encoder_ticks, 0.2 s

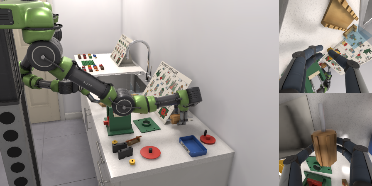R joints 7 46 52 56 -97 95, 726 -170 64, 1 26 -96, -6 -96 -26, 45, tips 0 -30 144, 12 32 146, -12 32 146. L joints -42 -48 141 -80 -57 -68, 359 170 85, 75 -13 -64, 60 55 59, 13, tips 0 16 146, 12 -15 147, -12 -14 147. Torso joints 652. Base. Camera 124 -1182 709, 31 86 -39, 94 -33 3
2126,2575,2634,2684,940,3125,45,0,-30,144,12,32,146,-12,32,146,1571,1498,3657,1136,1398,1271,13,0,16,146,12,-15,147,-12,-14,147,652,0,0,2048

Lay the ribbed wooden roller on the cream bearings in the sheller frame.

2126,2575,2651,2686,930,3139,31,0,-7,136,12,9,140,-12,8,140,1568,1497,3673,1144,1392,1255,13,0,16,146,12,-15,147,-12,-15,147,677,0,0,2048
